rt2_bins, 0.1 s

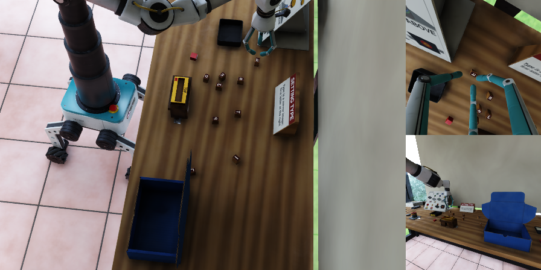R 668 51 80, -1 0 -100, 8 -100 0, 33, tips 0 -38 199, 13 7 200, -13 7 200. Base. Camera 761 -1141 1568, -11 47 -87, 97 26 2

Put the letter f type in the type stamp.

0 128 128 128 128 128 128 207 128 128 128 128 128 128 128 128 128 128 128 128
